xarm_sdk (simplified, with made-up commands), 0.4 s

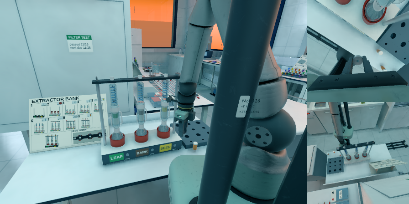R 330 129 178, 0 0 -100, 82 -58 0, 29. Base. Camera -281 272 569, 93 0 -36, 0 -100 1
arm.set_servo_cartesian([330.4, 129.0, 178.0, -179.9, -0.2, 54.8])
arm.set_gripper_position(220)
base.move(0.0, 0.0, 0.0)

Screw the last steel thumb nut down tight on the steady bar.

arm.set_servo_cartesian([322.5, 198.0, 271.8, -179.9, -0.2, 69.2])
arm.set_gripper_position(3)
